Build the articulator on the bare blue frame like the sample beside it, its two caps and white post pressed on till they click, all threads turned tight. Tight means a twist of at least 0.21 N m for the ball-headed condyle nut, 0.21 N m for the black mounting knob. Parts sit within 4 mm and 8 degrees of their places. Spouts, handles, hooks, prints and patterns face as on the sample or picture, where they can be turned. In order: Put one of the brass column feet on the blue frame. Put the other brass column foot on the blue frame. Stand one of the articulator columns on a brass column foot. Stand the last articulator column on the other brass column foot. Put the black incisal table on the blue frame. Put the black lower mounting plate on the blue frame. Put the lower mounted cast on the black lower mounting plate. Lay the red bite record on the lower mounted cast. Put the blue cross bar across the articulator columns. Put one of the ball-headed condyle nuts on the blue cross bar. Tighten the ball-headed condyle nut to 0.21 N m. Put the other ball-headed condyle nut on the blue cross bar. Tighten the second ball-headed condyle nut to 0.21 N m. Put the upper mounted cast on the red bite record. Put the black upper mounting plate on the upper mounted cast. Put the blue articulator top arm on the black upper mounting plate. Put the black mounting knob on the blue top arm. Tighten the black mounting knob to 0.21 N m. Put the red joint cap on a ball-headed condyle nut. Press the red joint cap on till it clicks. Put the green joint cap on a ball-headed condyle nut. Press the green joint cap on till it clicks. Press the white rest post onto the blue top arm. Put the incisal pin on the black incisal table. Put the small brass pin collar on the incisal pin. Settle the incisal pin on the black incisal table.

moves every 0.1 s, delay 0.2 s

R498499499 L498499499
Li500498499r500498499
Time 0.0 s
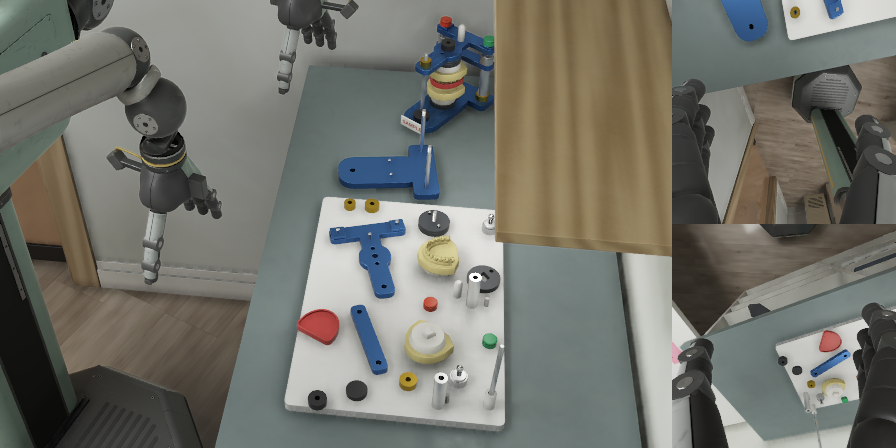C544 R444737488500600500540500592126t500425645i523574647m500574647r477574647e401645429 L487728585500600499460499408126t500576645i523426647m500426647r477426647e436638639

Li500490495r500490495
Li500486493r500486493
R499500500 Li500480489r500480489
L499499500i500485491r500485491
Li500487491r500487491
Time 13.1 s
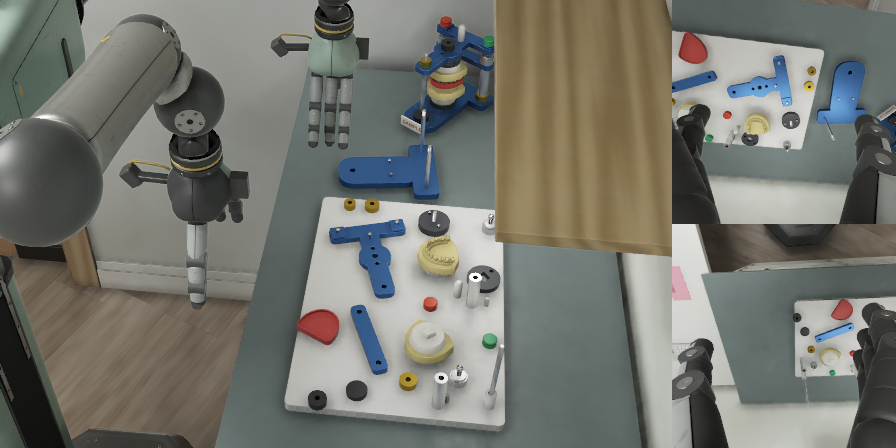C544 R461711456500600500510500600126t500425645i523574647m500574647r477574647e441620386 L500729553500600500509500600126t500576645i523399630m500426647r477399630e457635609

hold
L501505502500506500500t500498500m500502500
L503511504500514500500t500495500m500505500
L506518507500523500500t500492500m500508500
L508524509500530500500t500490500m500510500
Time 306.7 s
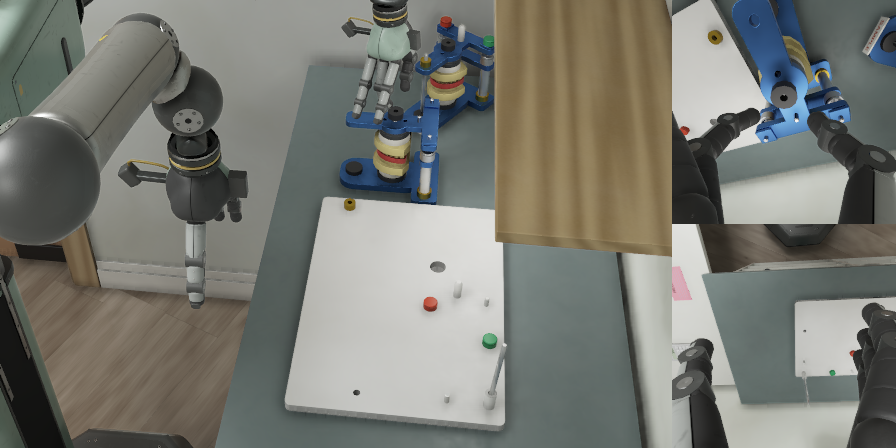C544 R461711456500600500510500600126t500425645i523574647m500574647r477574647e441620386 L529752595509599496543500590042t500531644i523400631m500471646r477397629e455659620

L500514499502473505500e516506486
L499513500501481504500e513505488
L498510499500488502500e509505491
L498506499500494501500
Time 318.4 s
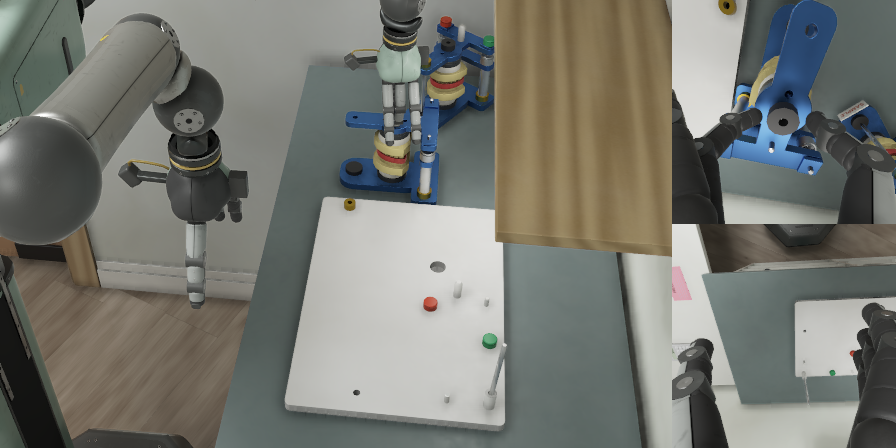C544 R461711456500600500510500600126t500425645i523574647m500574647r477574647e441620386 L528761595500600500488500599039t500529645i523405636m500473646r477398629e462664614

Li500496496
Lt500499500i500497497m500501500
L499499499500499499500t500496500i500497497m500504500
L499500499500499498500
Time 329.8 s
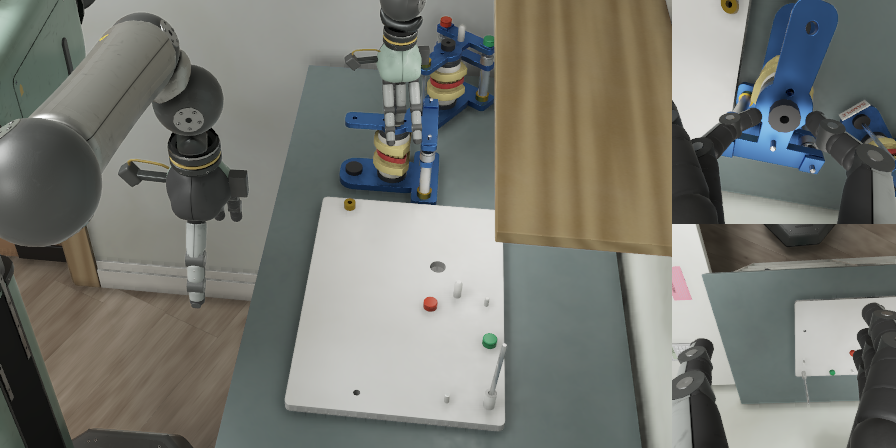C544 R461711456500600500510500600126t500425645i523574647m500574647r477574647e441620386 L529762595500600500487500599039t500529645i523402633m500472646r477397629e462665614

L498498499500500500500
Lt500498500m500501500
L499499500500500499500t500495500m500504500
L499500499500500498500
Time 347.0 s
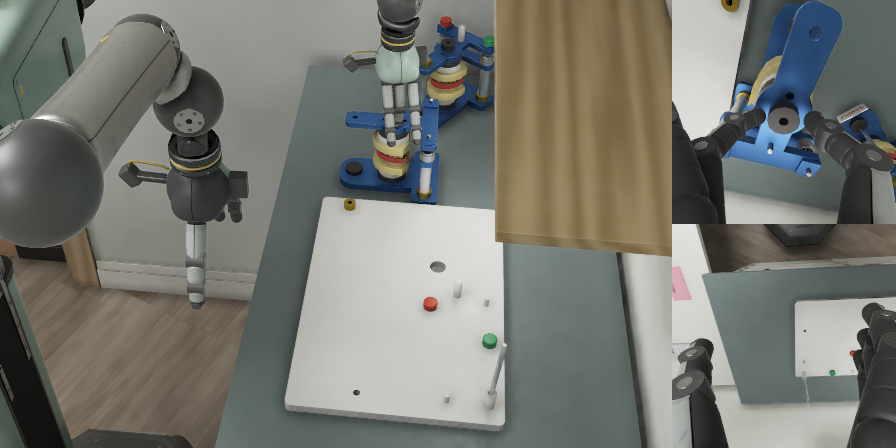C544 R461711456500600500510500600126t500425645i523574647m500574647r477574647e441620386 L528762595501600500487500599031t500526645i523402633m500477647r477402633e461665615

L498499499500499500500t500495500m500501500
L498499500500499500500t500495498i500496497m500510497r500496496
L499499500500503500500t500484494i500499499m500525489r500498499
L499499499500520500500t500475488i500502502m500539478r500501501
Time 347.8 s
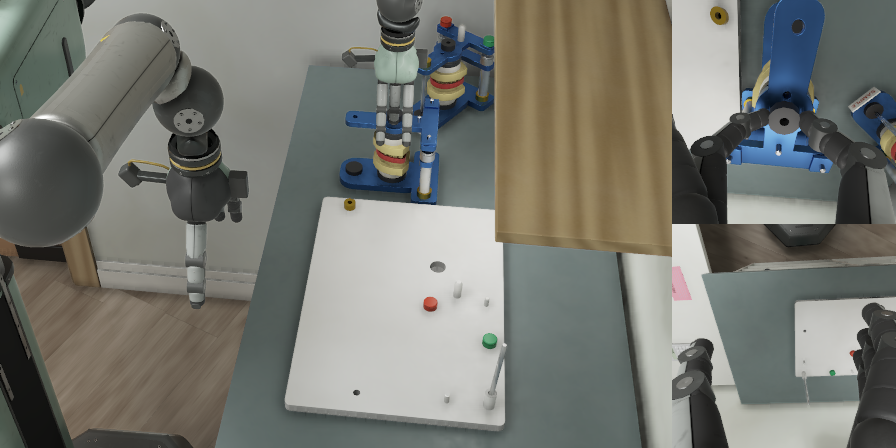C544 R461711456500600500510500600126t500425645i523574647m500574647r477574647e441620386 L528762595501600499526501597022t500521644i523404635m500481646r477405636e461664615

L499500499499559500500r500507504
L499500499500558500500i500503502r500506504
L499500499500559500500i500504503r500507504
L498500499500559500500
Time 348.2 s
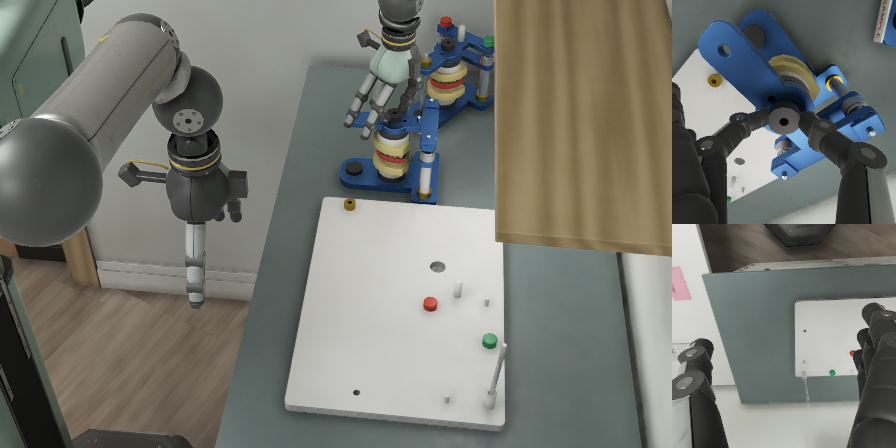C544 R461711456500600500510500600126t500425645i523574647m500574647r477574647e441620386 L528763595500600498590501543022t500521644i523411640m500481646r477413641e462660613

L498499498500558500500i500502501r500502501e504499495
L498500498500559500500i500499499r500502501
L498500499499559500500e504503496
L499499499499559500500
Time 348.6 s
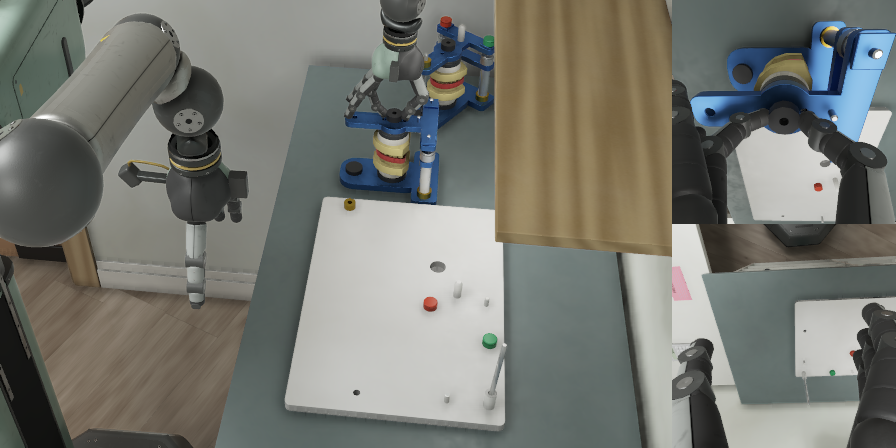C544 R461711456500600500510500600126t500425645i523574647m500574647r477574647e441620386 L528763595499600499590501457022t500521644i523415642m500481646r477418644e463658611

L499499499500558500500t500476490m500537480e502502498
L499499499500553499500t500481492m500531485r500501500
L499499499499546500500t500478491m500535482
L499499499500527500500t500476489m500538479r500501500
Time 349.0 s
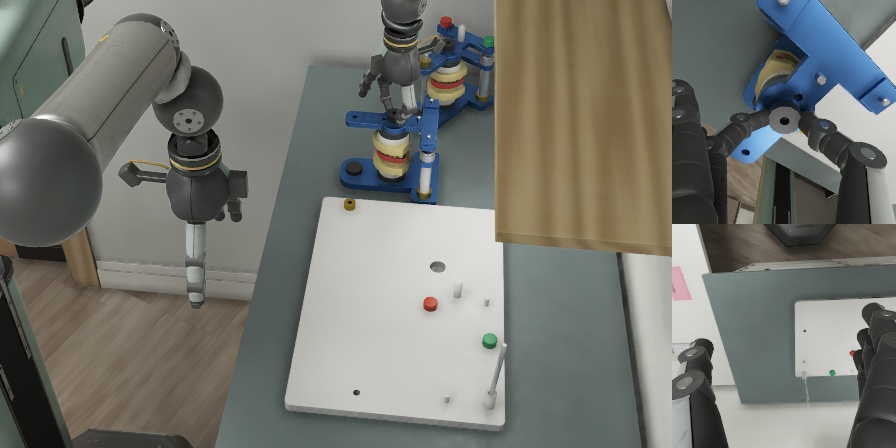C544 R461711456500600500510500600126t500425645i523574647m500574647r477574647e441620386 L528763595498600500525501403021t500521644i523416643m500482646r477420644e464658611

L499499498500510500500t500474488m500540477r500502501
hold
hold
L499497499t500480492i500496498m500531485
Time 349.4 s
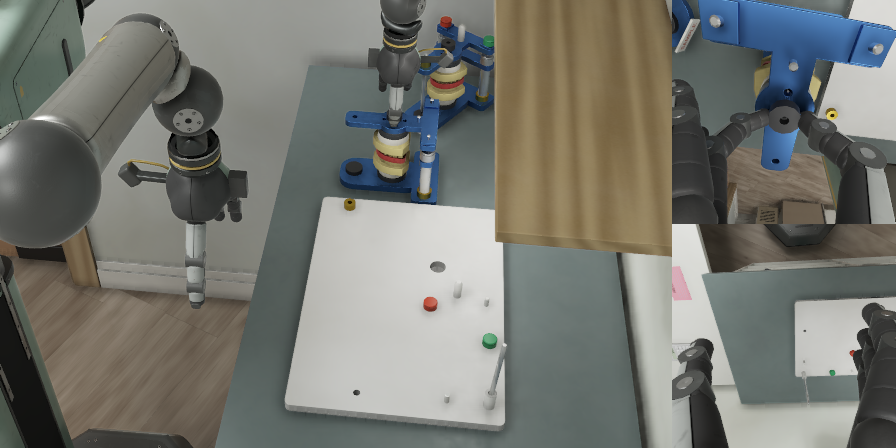C544 R461711456500600500510500600126t500425645i523574647m500574647r477574647e441620386 L528763595498600501493501400021t500521644i523416643m500482646r477422645e464657610

L499496499t500493498i500499499m500511497r500499500
Lt500501500i500501500m500500501
L498497498500499499500i500501501m500500499
L498497499500485499500m500500499
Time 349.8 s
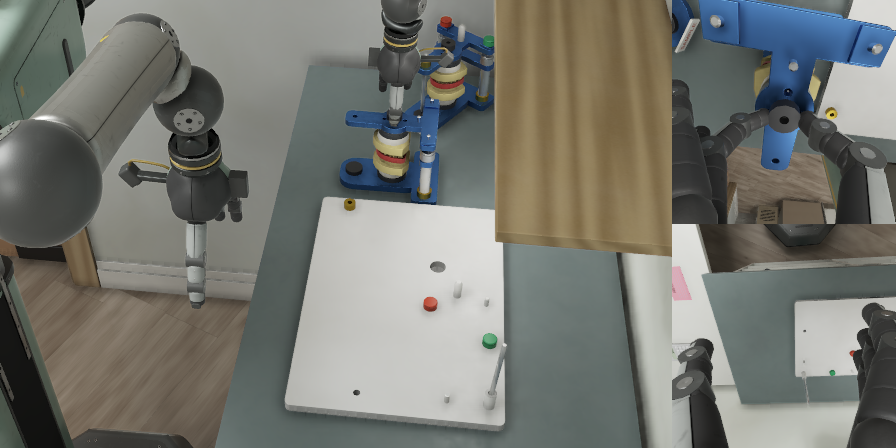C544 R461711456500600500510500600126t500425645i523574647m500574647r477574647e441620386 L528762595498600501493500400024t500522644i523416643m500480647r477421645e464657611

L498498500499468498500t500501500
L498499500500455498500t500503500i500497499m500497500r500496498
L498499499500447499500t500507500i500492495m500493500r500490494
L499499499500444500500t500508500i500488492m500492500r500488493
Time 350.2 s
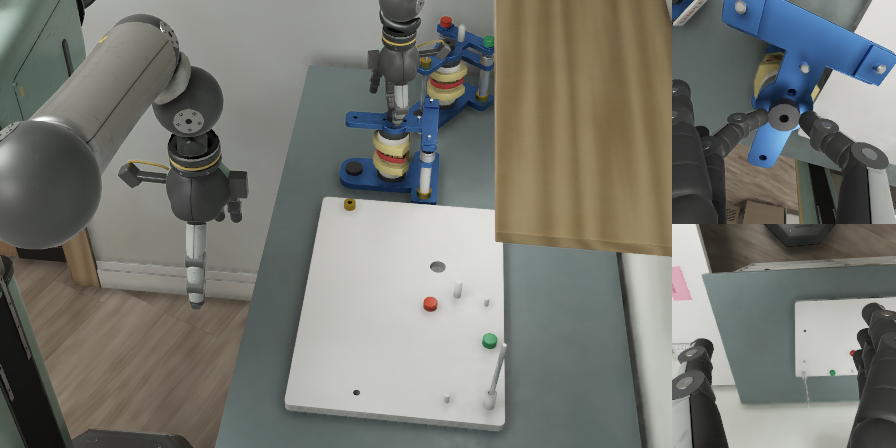C544 R461711456500600500510500600126t500425645i523574647m500574647r477574647e441620386 L528762595501600500535499406028t500524644i523415642m500478646r477421645e462659613

L499499499500443500500t500506500i500492494m500496500r500487492
L499499499501443500500t500501500i500490492r500487491
L499499499501442500500r500490493e503506497
L499499499500443500500i500494495r500494495
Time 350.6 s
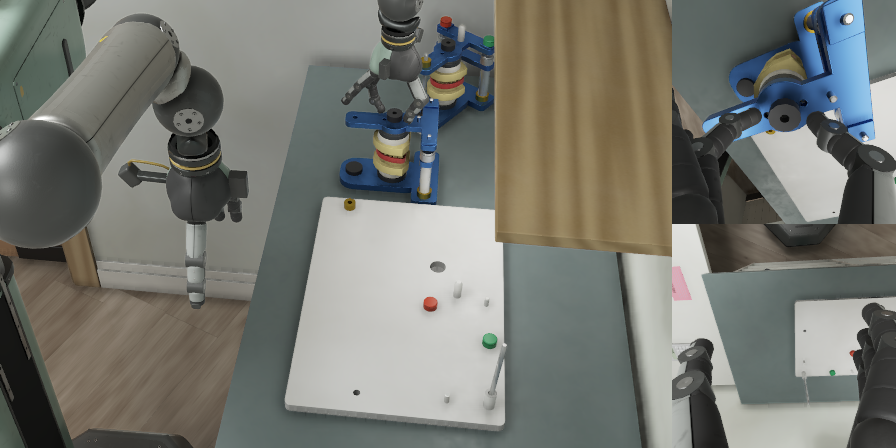C544 R461711456500600500510500600126t500425645i523574647m500574647r477574647e441620386 L528762595501600500594499465041t500530645i523404635m500472647r477405636e461664614

L498498499500443500500i500496497r500496496e502502498
L498499499501447500500
L499498499501456499500r500496497e502501498
Re500501501 L498499499500474500500i500499499r500498498
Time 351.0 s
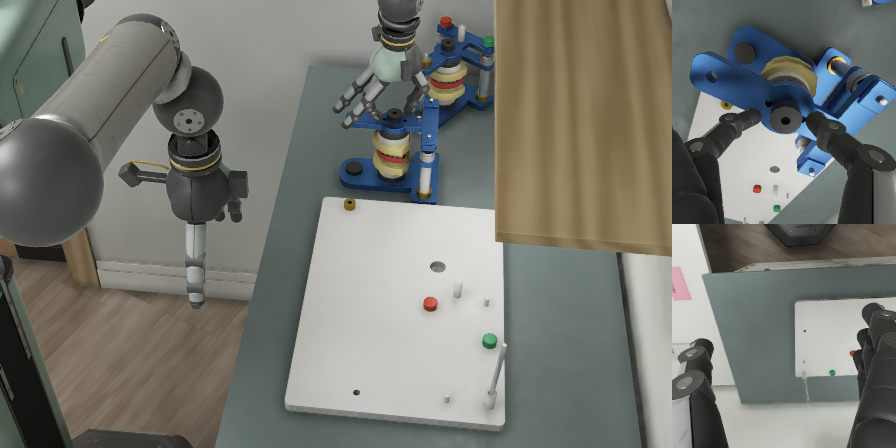C544 R461711456500600500510500600126t500425645i523574647m500574647r477574647e441620386 L528762595500600500588500547039t500529645i523398630m500472647r477401632e461665614

L499499499500490500500i500498498r500496496
Lr500498498
hold
Lt500499500i500498498m500502500
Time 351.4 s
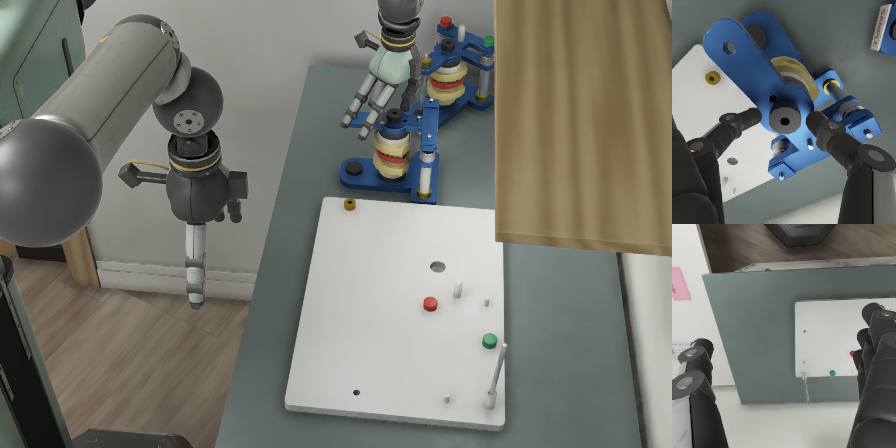C544 R461711456500600500510500600126t500425645i523574647m500574647r477574647e441620386 L528762595500600500575499567039t500529645i523399631m500472647r477398629e461666615

Lt500496500m500505500
L499499499499500499500
Lt500496500i500498498m500505500
L498499500499501500500t500496500m500505500
Lt500496500m500505500
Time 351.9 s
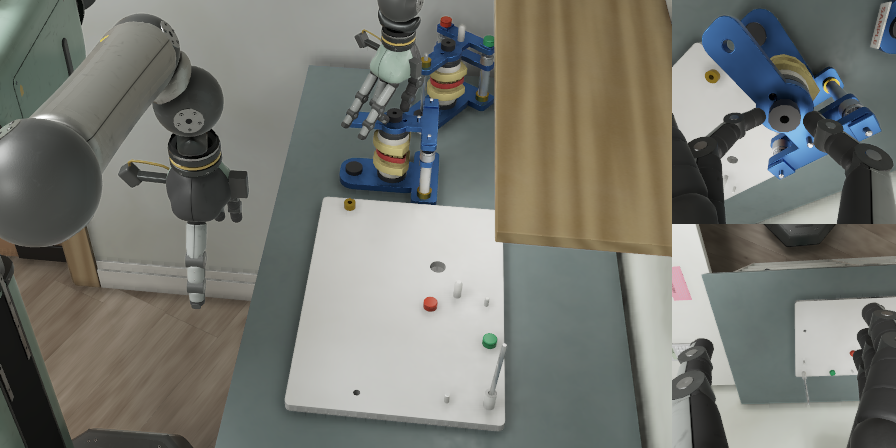C544 R461711456500600500510500600126t500425645i523574647m500574647r477574647e441620386 L529762595501600500575500566031t500526644i523399631m500477647r477397629e461666615

L499499499500499500500t500496500m500505500
Lt500499501m500500499
L499499499500502500500t500491497i500499499m500515494r500503502
L499501499500512500500t500481492i500502501m500530485r500506505
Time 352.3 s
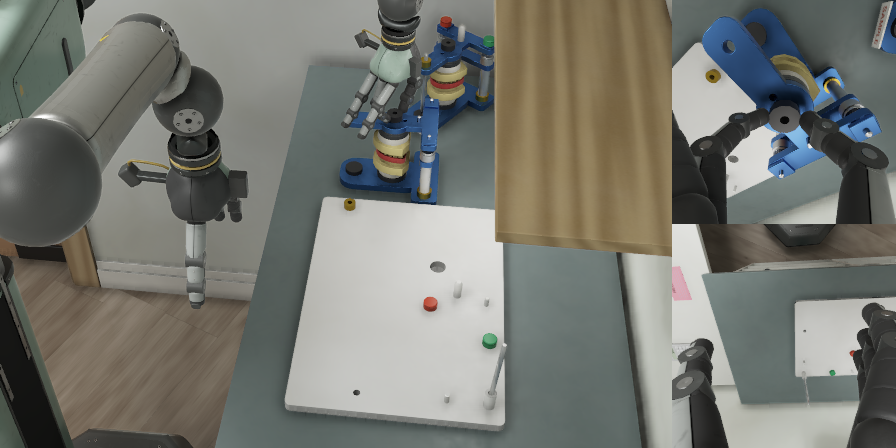C544 R461711456500600500510500600126t500425645i523574647m500574647r477574647e441620386 L528762595501600499575500566026t500523645i523400631m500480647r477397629e461666615

L499502499500520500500t500473487i500505504m500540477r500506505e504496497
L499501499500516500500i500506505m500539478r500506505
Li500505503r500506505
Li500503502r500507505
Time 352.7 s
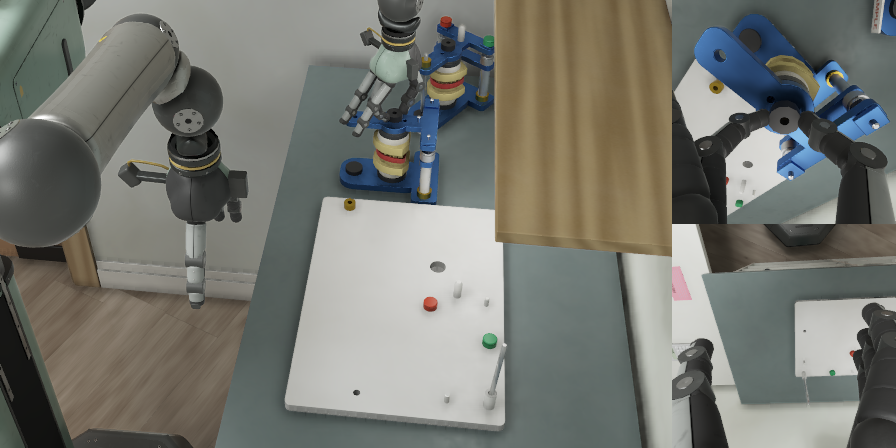C544 R461711456500600500510500600126t500425645i523574647m500574647r477574647e440620386 L528762595501600499586500550022t500521644i523407637m500481645r477404634e461665614

Li500502502r500507504
L499500498500502499500i500505503r500507504
L499500498500509499500i500503502r500507504
L499500498500516500500i500501500r500507504
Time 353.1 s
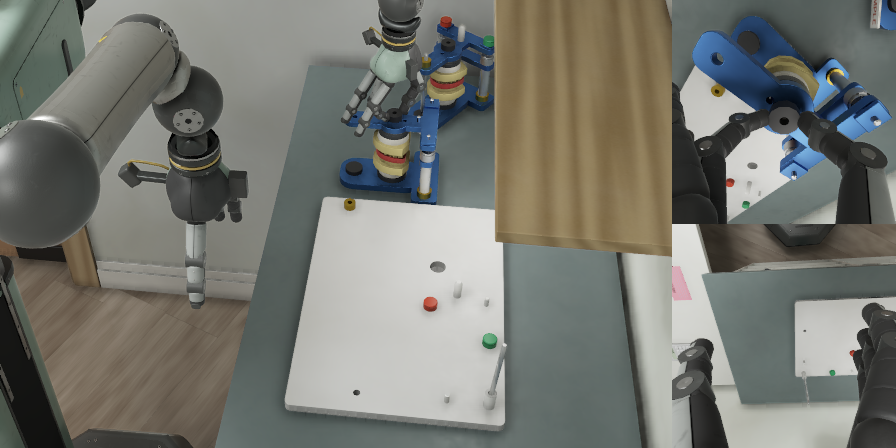C544 R461711456500600500510500600126t500425645i523574647m500574647r477574647e440620386 L528762595501600499587500550022t500521644i523411640m500481645r477412640e461665615

L499500498500520500500r500507504
L499500498500519500500r500506503
L498500498500512500500
L498500498500506500500
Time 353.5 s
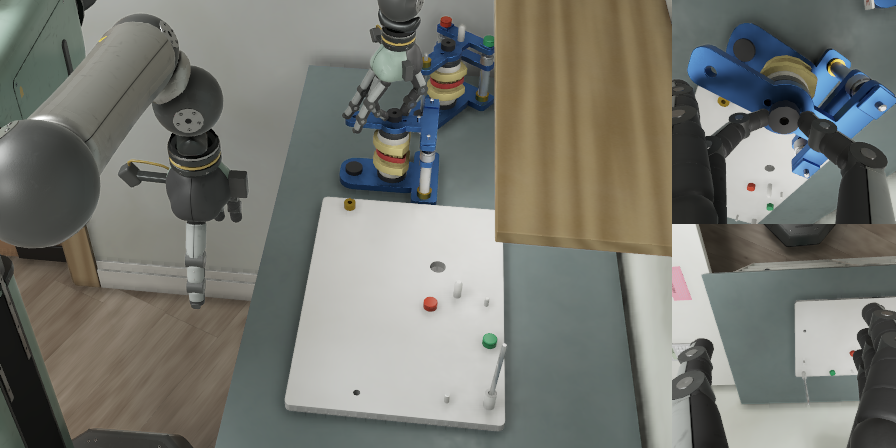C544 R461711456500600500510500600126t500425645i523574647m500574647r477574647e440620386 L528762595500600499596500528022t500521644i523416643m500481645r477420644e461664614

hold
hold
L499499497t500487495i500497498m500521492
L499498497t500499500i500499500m500501500
Lt500501500m500499500
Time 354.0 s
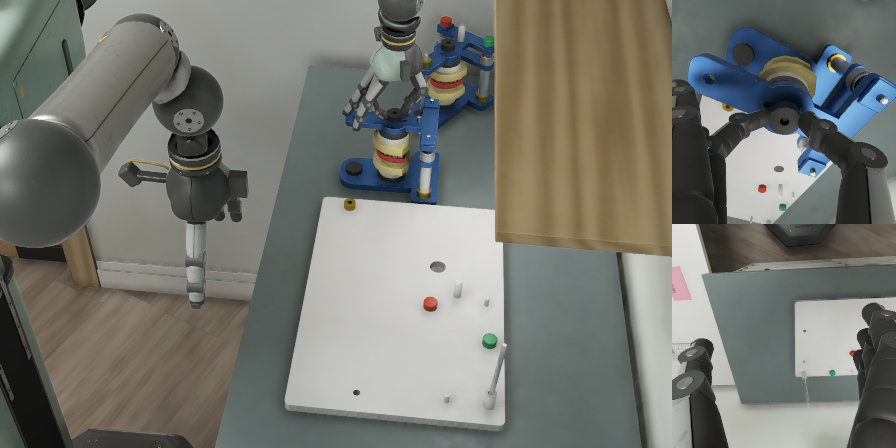C544 R461711456500600500510500600126t500425645i523574647m500574647r477574647e440620386 L528762595500600499597500525023t500521644i523417643m500481646r477421645e461664614

L499498497
Lt500501500
L499498498t500501500m500499500r500498499
Lt500505500i500496497m500495500r500494497
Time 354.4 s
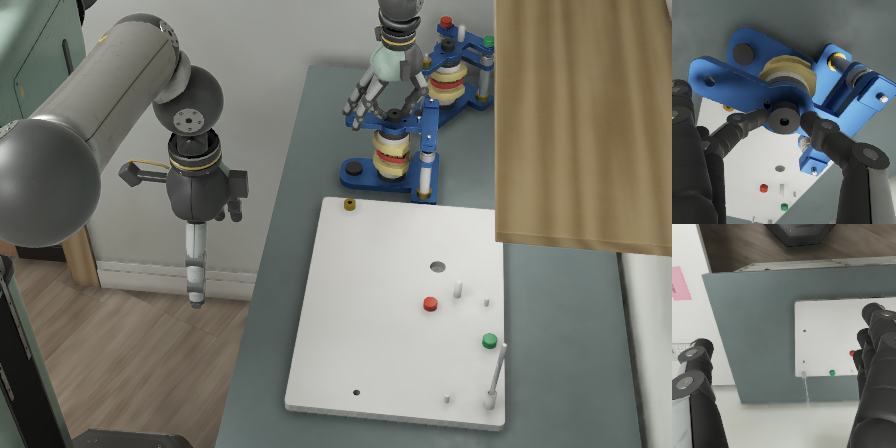C544 R461711456500600500510500600126t500425645i523574647m500574647r477574647e440620386 L528762595500600499597500523028t500524644i523416643m500479646r477421645e461664614

Lt500508500i500489493m500491500r500486492
Li500489493m500493500r500486492
Lt500504500i500489492m500496500r500487491
L499498500i500493494r500489492
L498493499i500496497r500492493
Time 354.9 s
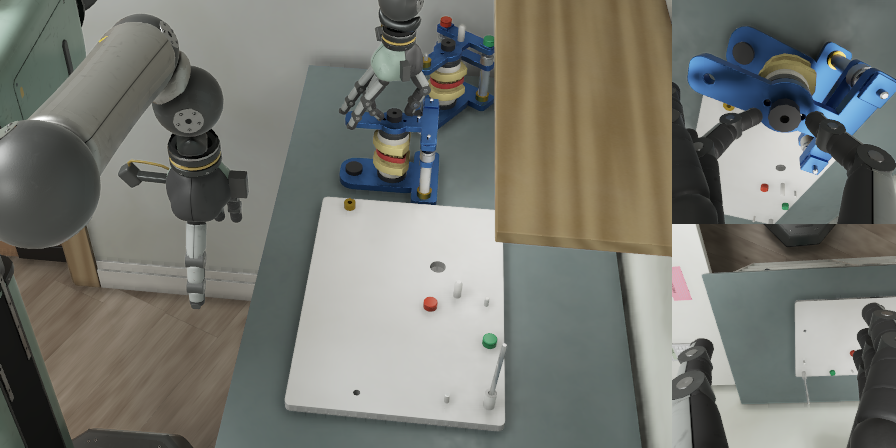C544 R461711456500600500510500600126t500425645i523574647m500574647r477574647e440620386 L528762595500600499597500523042t500531644i523406636m500471646r477408638e461664614

L498487497500501500500i500496497r500494495
L500483488500503500500
L502484476500506500500i500496496
L505492462500510500500i500496496
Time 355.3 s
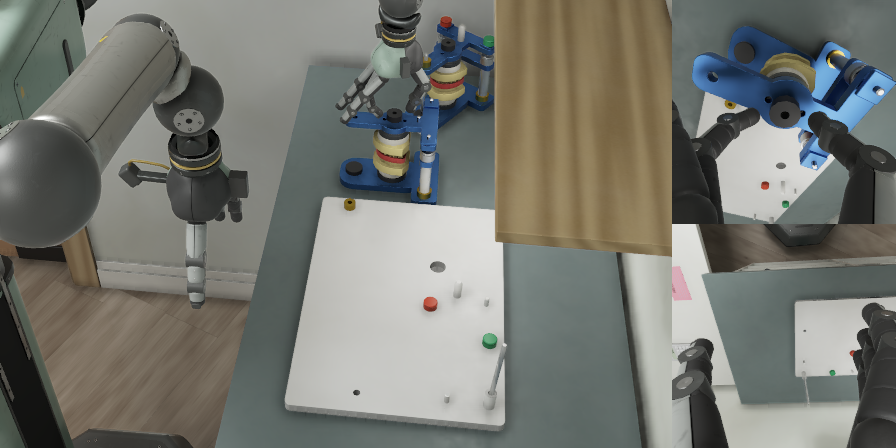C544 R461711456500600500510500600126t500425645i523574647m500574647r477574647e440620386 L528759594500600499598500522043t500531644i523402633m500471646r477399630e461662614

L506502453500513500500
L507509449500514500500e523500472
L507512449500515500500
L507512449500517499500
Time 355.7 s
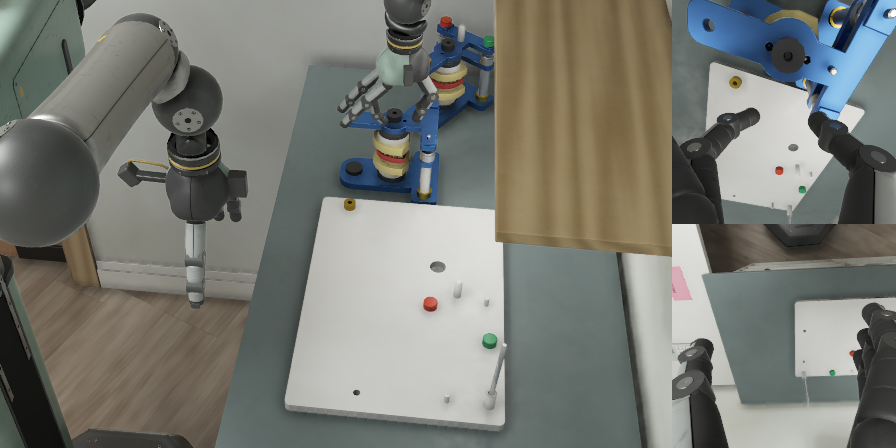C544 R461711456500600500510500600126t500425645i523574647m500574647r477574647e441620386 L531757577500600498600500506043t500531644i523398629m500471646r477397629e468661606

L506513449500518500500
L506513449500518500500
L506512448500518500500
L506512449500518499500
